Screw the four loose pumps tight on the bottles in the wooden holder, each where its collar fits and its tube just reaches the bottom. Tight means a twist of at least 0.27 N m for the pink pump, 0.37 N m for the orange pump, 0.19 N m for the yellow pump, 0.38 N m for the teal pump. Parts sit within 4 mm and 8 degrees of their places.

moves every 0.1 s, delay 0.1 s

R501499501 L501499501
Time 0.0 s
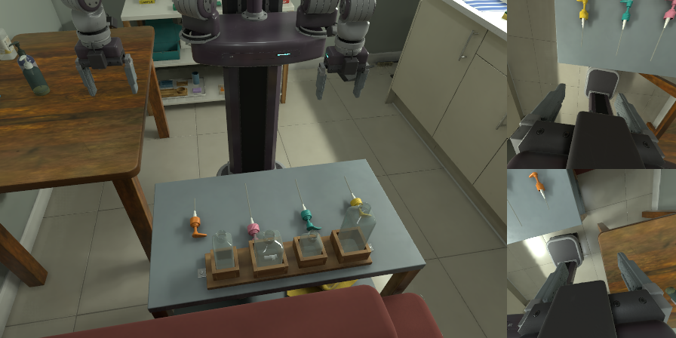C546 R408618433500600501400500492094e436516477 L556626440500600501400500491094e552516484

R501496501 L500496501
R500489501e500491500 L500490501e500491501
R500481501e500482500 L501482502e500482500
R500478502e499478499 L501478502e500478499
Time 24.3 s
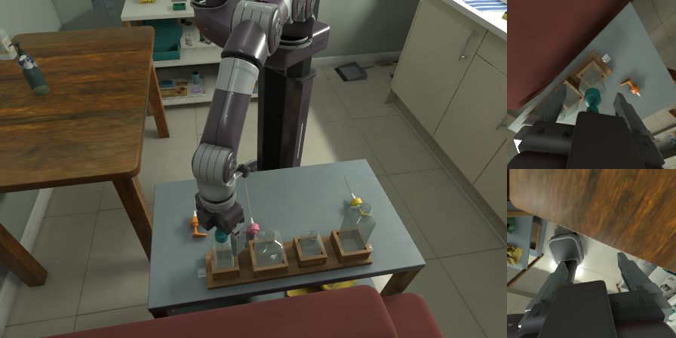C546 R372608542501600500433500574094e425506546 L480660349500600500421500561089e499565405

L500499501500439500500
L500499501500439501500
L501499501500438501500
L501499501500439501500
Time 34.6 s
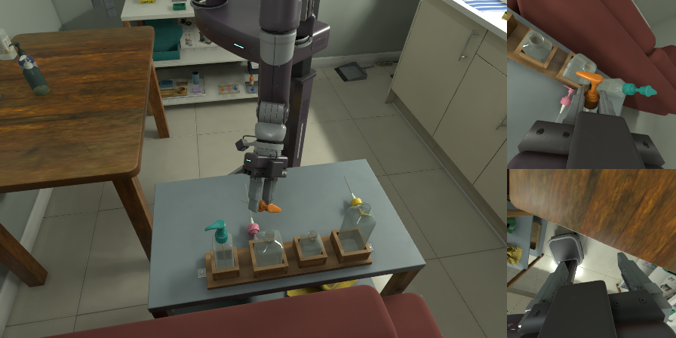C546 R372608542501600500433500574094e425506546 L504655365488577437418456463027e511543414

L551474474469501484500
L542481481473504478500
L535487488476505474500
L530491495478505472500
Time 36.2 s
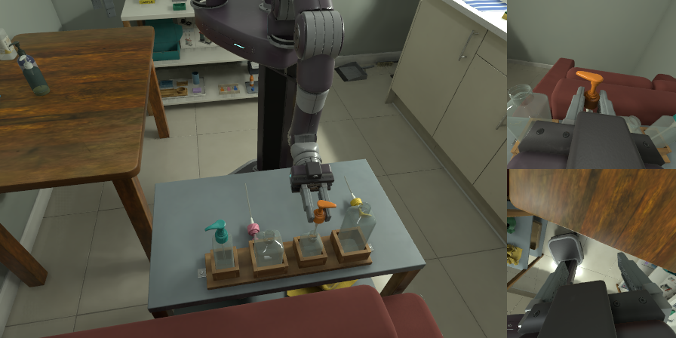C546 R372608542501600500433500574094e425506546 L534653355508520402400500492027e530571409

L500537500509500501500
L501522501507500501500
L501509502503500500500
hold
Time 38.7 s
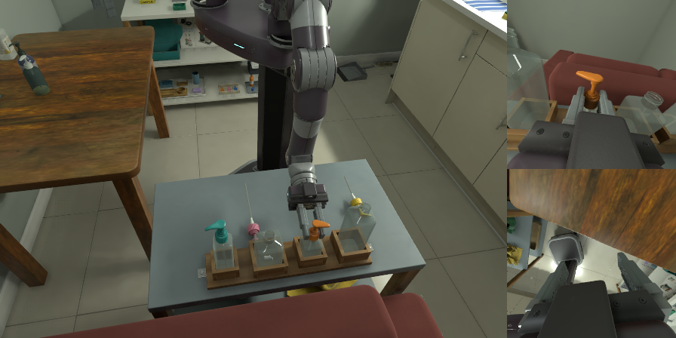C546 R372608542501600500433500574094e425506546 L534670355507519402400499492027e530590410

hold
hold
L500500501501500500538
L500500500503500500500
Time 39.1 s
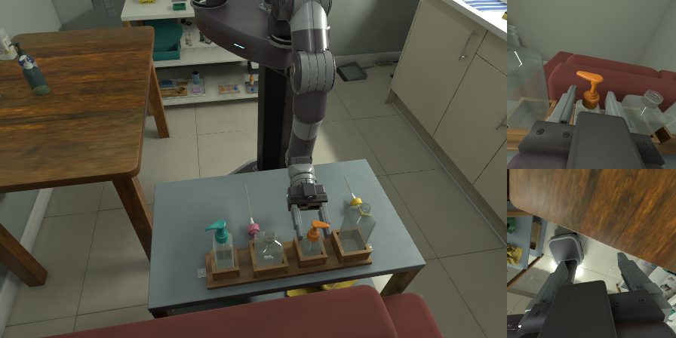C546 R372608542501600500433500574094e425506546 L534670355507518402400499492056e530591410

L501499500507500500500
L501499500514500501500
L501500501521500501500
L500501501527500502500
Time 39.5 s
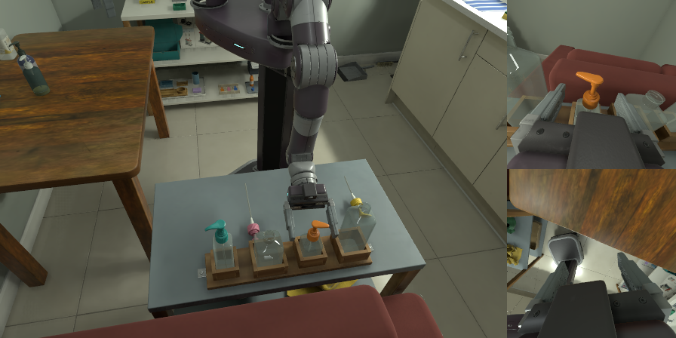C546 R372608541501600500433500574094e425506546 L534670355507529404400499492094e530585409

L500501501530500502500
L500501501532500503500
L501501502533500503500
L501501503533500503500
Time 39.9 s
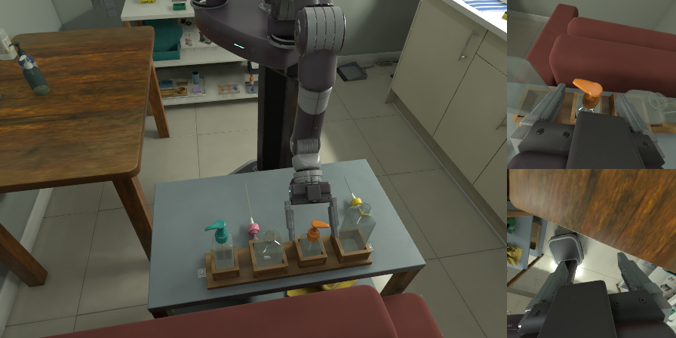C546 R372608542501600500433500574094e425506546 L534671355506564423400500492094e530566407

L500501503533501503500
L501500502533500503500
L501499503532499503500
L500499503530492504500
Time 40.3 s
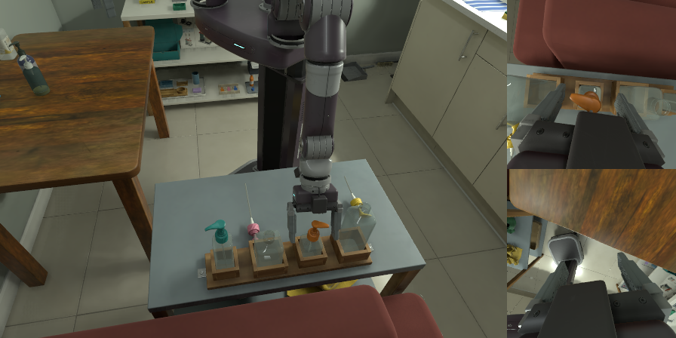C546 R372608542501600500433500574094e425506546 L534672356503592460400500493094e530555406

L499499503526483506500
L501499502518471505500
L501499502511460504500
L500499502505452502500
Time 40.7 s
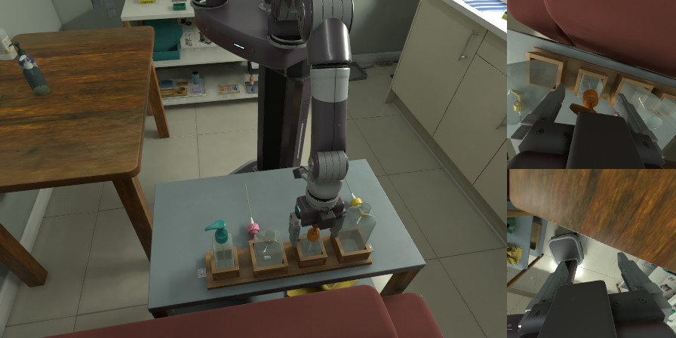C546 R372608541501600500433500574094e425506546 L534672357500600495405499469094e530560403

L500499502501448501500
L500499501500445500500
L500499501500445501500
L500499501500445501500
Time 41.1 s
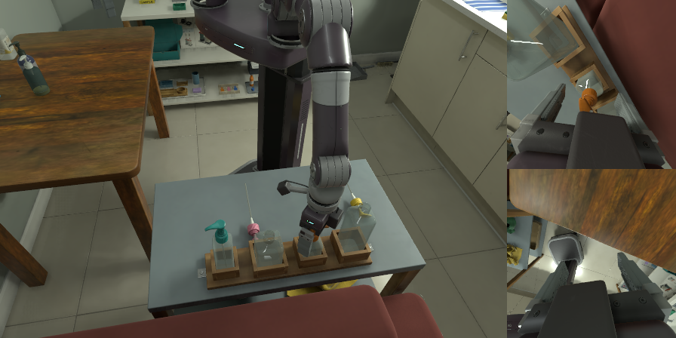C546 R372608542501600500433500574094e425506546 L534672357500600500451500413094e530562402

L500499501499448500500
L500499501500466500500
hold
L501499501500498500500
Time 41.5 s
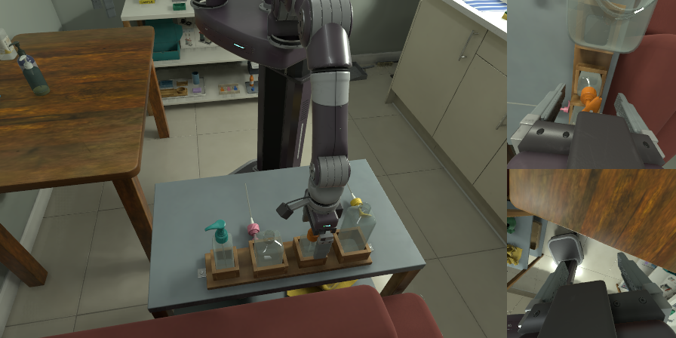C546 R372608541501600500433500574094e425506546 L534672357500600500516500401094e530562402

hold
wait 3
L500499502
hold
hold
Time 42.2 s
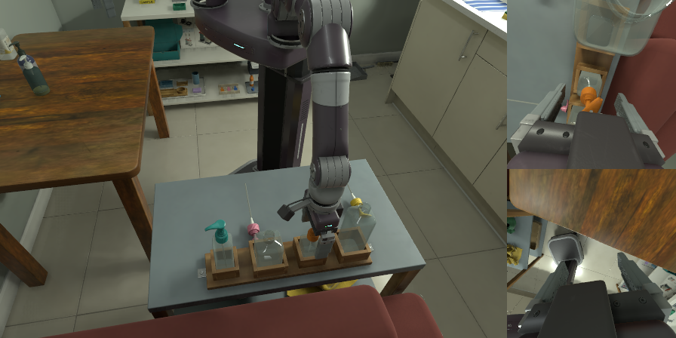C546 R372608541501600500433500574094e425506546 L534672357500600500518500402094e530562402

hold
L500500504499500500460
L501502506499500500460
L501501504500500500460
L500500502500500500460
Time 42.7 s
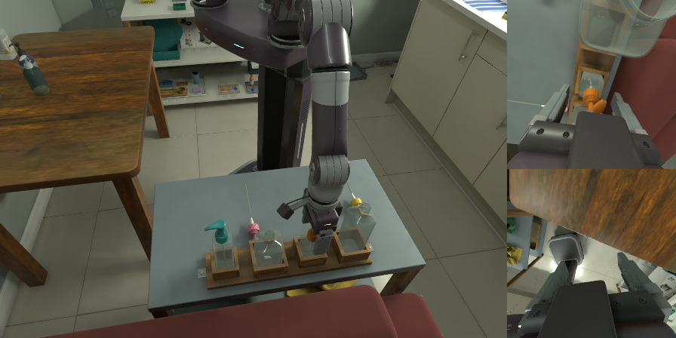C546 R372608541501600500433500574094e425506546 L534673358500600500518500402064e531561402

L500499501500500500460
L500499501500500500472
hold
L500499501500504500500
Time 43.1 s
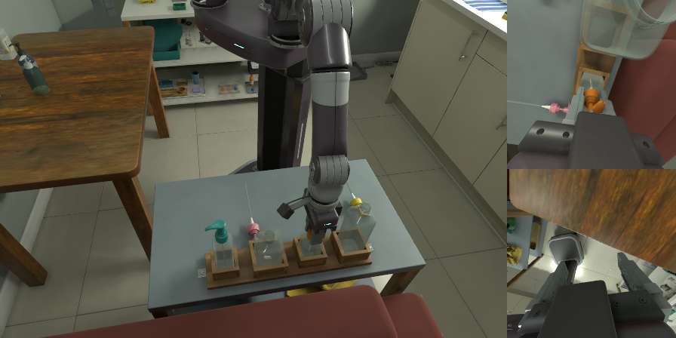C546 R372608541501600500433500574094e425506546 L534673359500600500518500402027e531561402

L500499501500523500500
L501499501500544500500
L501499501500555500500
L500499501500557500500
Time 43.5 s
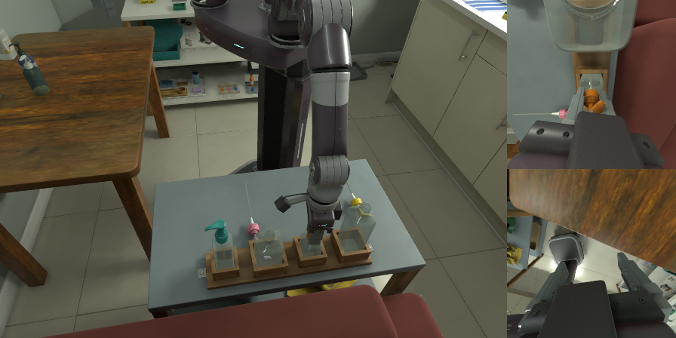C546 R372608541501600500433500574094e425506546 L534673359500600500486500401027e531561402

L500499502500557499500
L500499502500557499500
L500499502500558499500
L500499502500558499500
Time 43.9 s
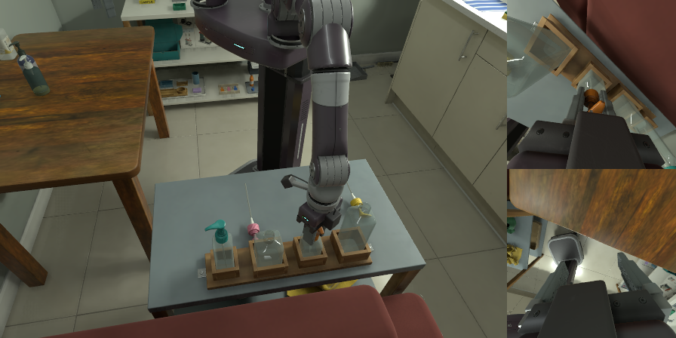C546 R372608541501600500433500574094e425506546 L534673358500600499418500443027e531561402

L500499502501558499500
L500499502501557499500
L501499503501558499500
L501499503501558499500
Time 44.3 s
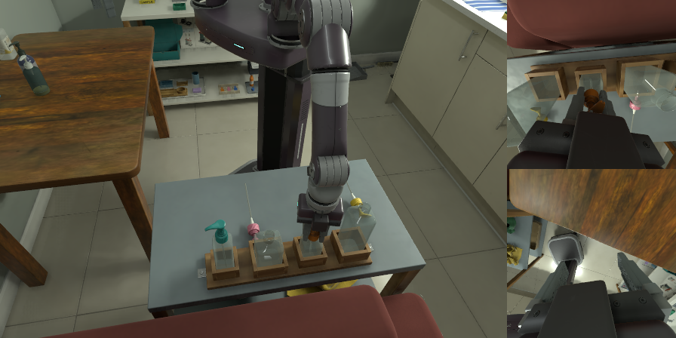C546 R372608541501600500433500574094e425506546 L534673358500600499402500522027e531562402

L501499503501558499500
L501499502501558499500
L502499502500557499500
L502499502500557498500
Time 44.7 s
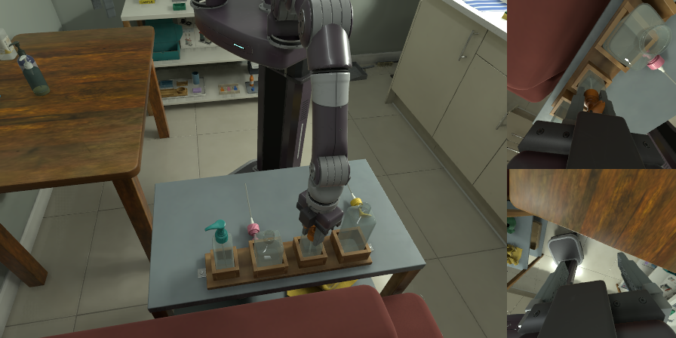C546 R372608541501600500433500574094e425506546 L534673358499600500451500587027e531562402

L502499502500558498500
L502499502500558498500
L502499501500558498500
L502499501500558498500
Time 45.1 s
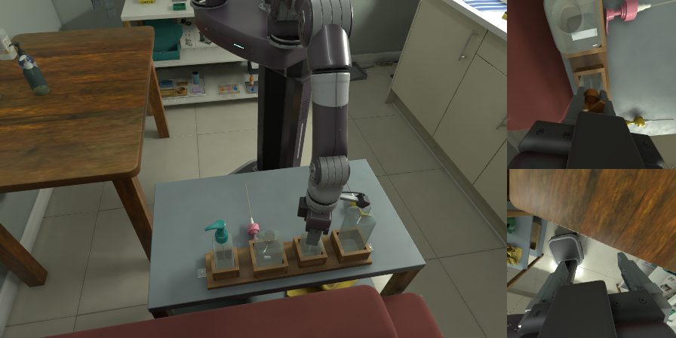C546 R372608542501600500433500574094e425506546 L534673359499600500531501595027e531562403

L502499501500558498500
L502499501500555499500
L502499501500536499500
L501499501500514499540
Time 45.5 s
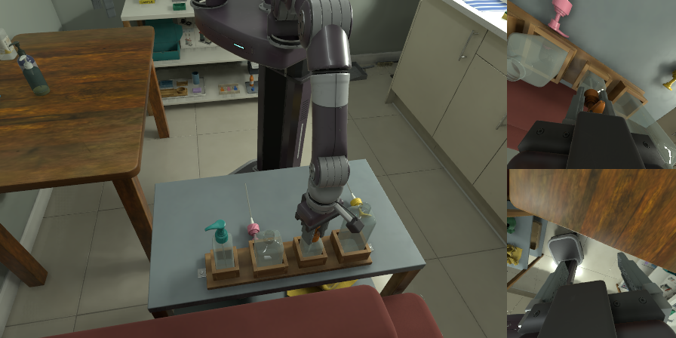C546 R372608541501600500433500574094e425506546 L534673359499600500590501543027e531562403

L501499501500502499540
L501499501500500499540
L501499501500500500529
hold
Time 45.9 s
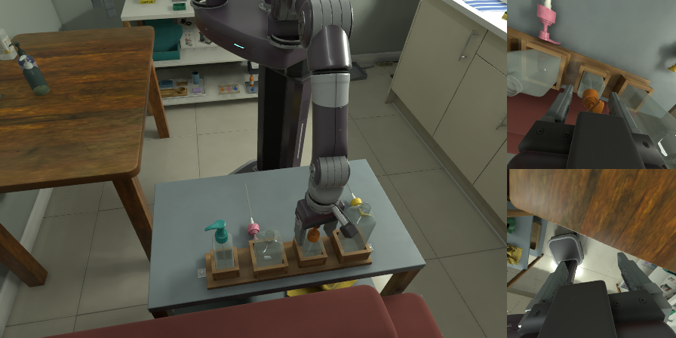C546 R372608541501600500433500574094e425506546 L534673359500600500595500531069e531562403

L500499501499499500500
hold
hold
hold
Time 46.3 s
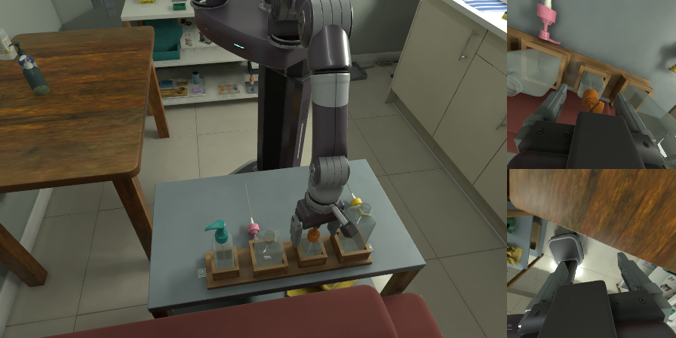C546 R372608541501600500433500574094e425506546 L534674359500600500595500532089e531562403

L500498501500475500500
L500498501500451501500
L500499501500440501500
L501499501500439501500
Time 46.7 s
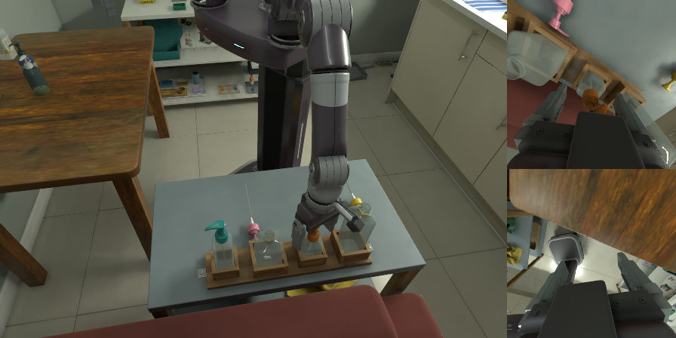C546 R372608541501600500433500574094e425506546 L534673359500600500579500562089e531562403

Re500501500 L501499501500438500500e500498497
L500499501500438500500
L500499501500439501500
L500499500500439501500
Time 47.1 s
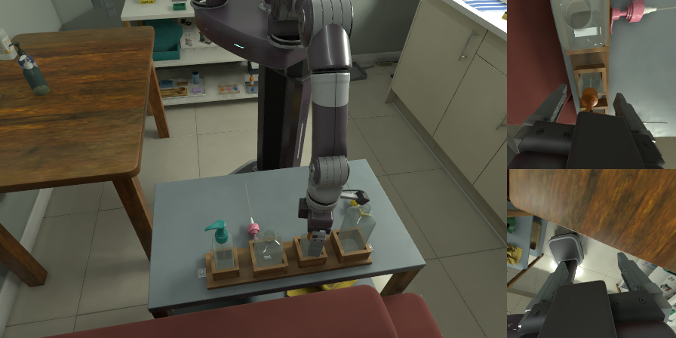C546 R372608541501600500433500574094e425507546 L534673359500600500502500600089e531562402

L501499501500438501500
L500499502500438501500
L500498501500438501500
L500499501500439501500
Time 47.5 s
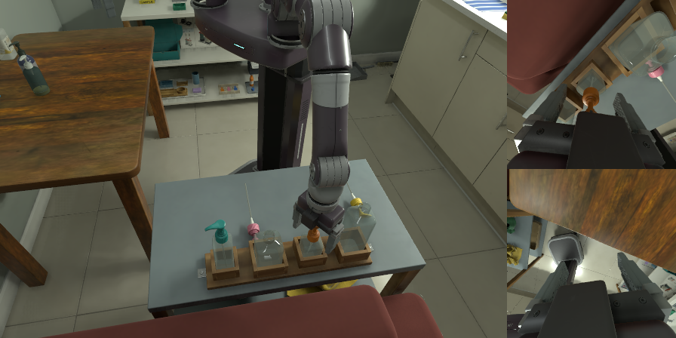C546 R372608541501600500433500574094e425507546 L534673359500600500423500564089e531562402

L500499501500438501500
L500499501500439501500
L500499501500439501500
L500499501500439500500
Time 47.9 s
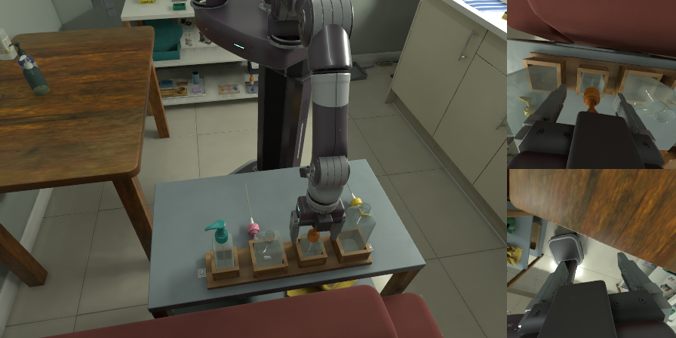C546 R372608541501600500433500574094e425507546 L534673359500600500402500480089e531562402

L501499501500438500500
L500499501500438501500
L500498501500439501500
L500498501500439501500
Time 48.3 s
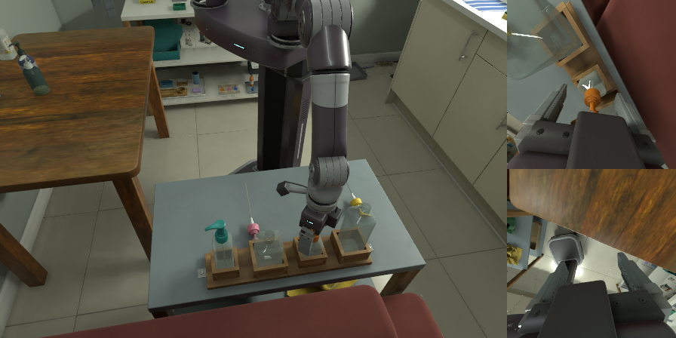C546 R372608541501600500433500574094e425507546 L534674359500600500454500411089e531562402

L501499501500439501500
L501499501500438500500
L500499501500439500500
L499499501499438500500
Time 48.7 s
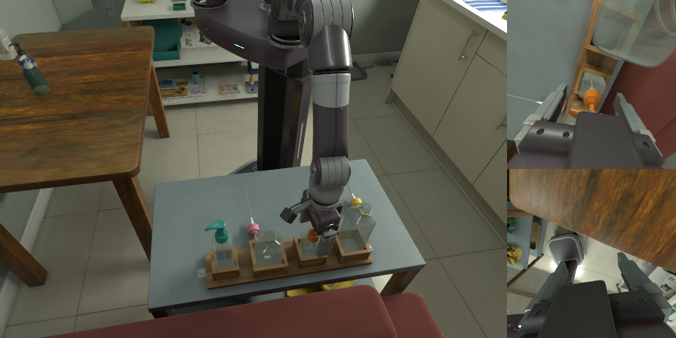C546 R372608541501600500433500574094e425507546 L534673359500600500539500408089e531562402

L500499501499438501500
L500499501500442501460
L501499501500463500460
L500499501500486500460
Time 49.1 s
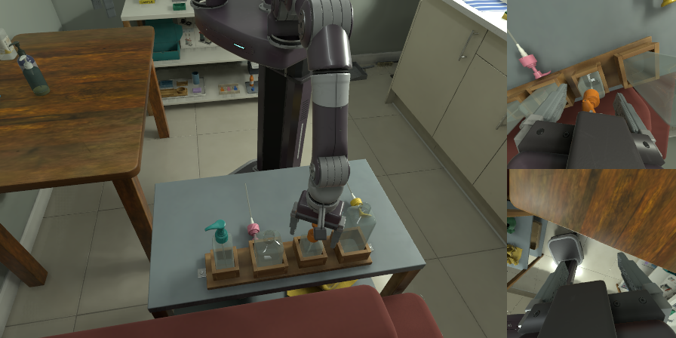C546 R372608541501600500433500574094e425507546 L534673359500600500596500471089e531562402

L500498501500498500460
L500498501500501500460
L500499501500501500472
L501499501500504500500
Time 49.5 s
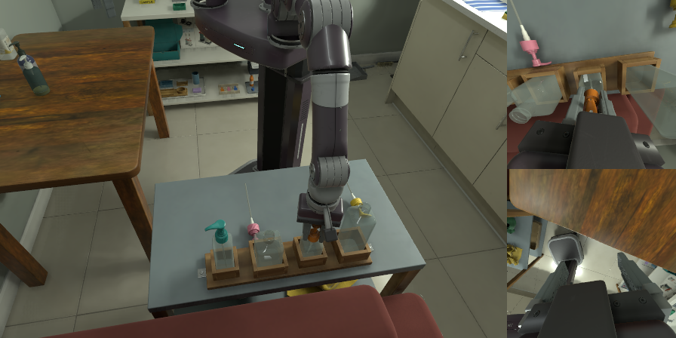C546 R372608541501600500433500574094e425507546 L534673358500600500599500483027e531562402

L501499501500523500500
L501499501499544499500
L500499501499556499500
L500499501500558499500
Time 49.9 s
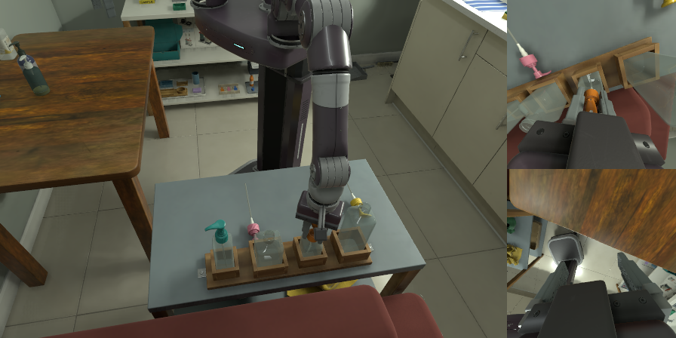C546 R372608541501600500433500574094e425507546 L534673359500600500589500454027e531562402

L501499501500558499500
L501499501500558499500
L500499501500559499500
L500499502499558499500
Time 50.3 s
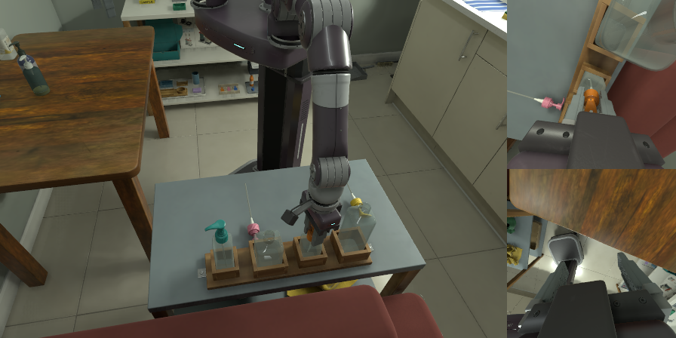C546 R372608541501600500433500574094e425507546 L534674358500600500525500403027e531562402

L500499502499557499500
L500499502499558499500
L500499502499559499500
L500499503499558499500
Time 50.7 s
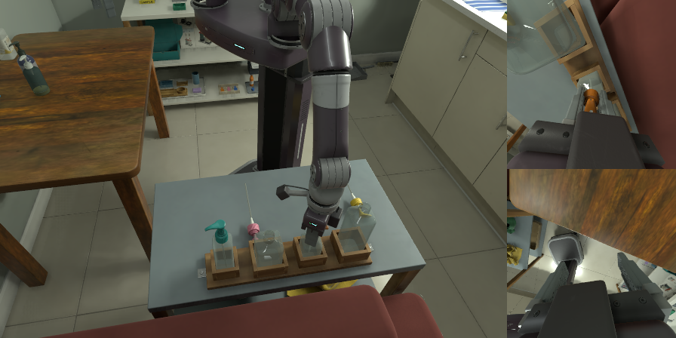C546 R372608541501600501433500574094e425507546 L534674358499600500444500417027e531563402

L500499503499558499500
L501499503499558499500
L501499503499558499500
L501499503499558499500
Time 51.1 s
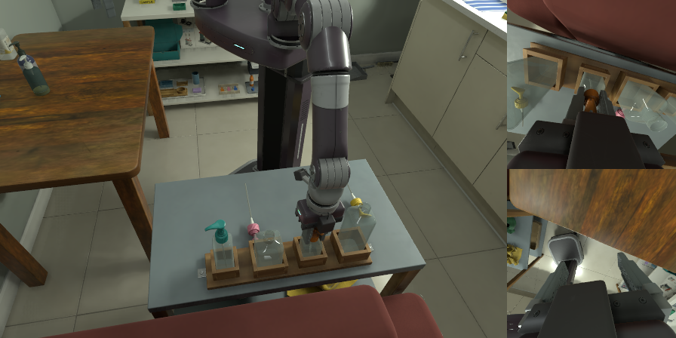C546 R372608541501600501433500574094e425507546 L534674358499600500401500486027e531563402

L501499503499559499500
L501499503500559499500
L501499502500560499500
Re499501500 L501499502500557499500e499498497
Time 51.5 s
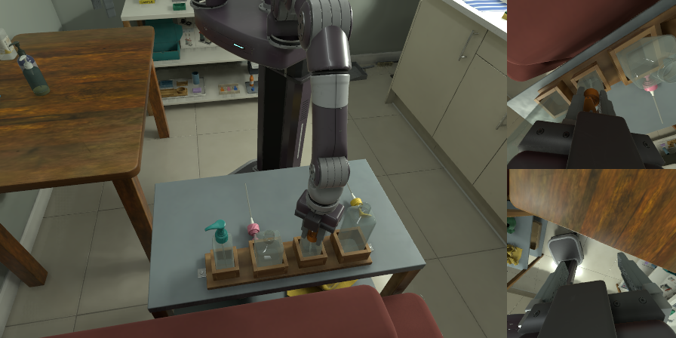C546 R372608541501600500433500574094e425507546 L534674358499600500422500562028e531563403

L501499502500538499500
hold
hold
hold
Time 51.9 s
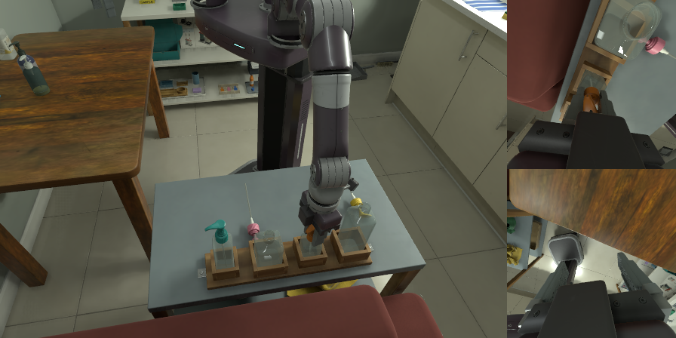C546 R372608541501600500433500574094e425507546 L534674359500600500462500593027e531562402

L500499501499499500500
L500499501499494500500
L500499501500493500500
L500499501500495500540
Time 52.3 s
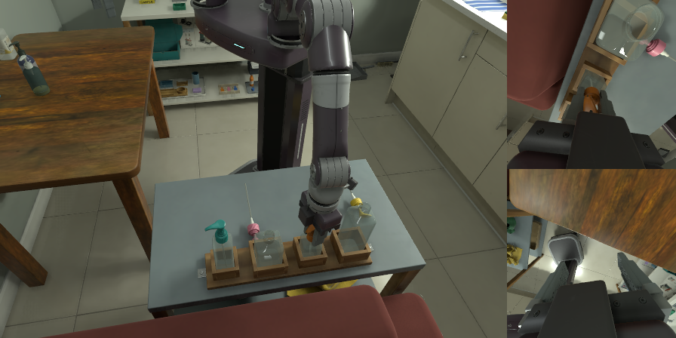C546 R372608541501600500433500574094e425507546 L534674359500600500458500591027e531562402

L500499501500497500540
L500499501500499500525
hold
L501497501499499500500
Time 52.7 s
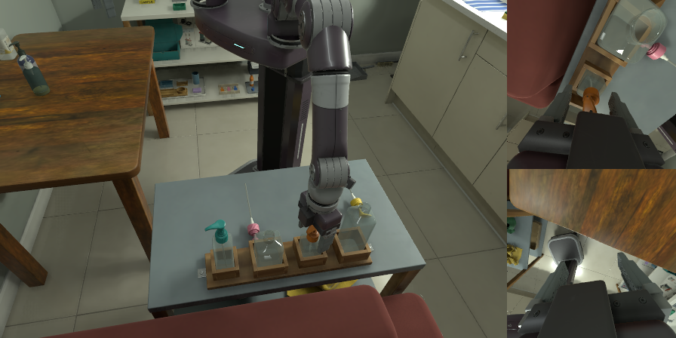C546 R372608541501600500433500574094e425507546 L534674359500600500455500589070e531562402

L503487503499497500500
L506474506500495500500
L511457510500490500500
L516445515500485500500
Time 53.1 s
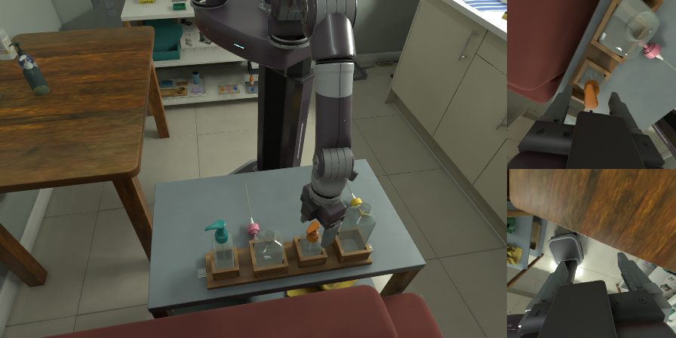C546 R372608541501600501433500574094e425507546 L536667360500600500450500587070e531557403

L523440522501481500500
L528445527501479500500
L531461529502476500500
L532480530503475500500
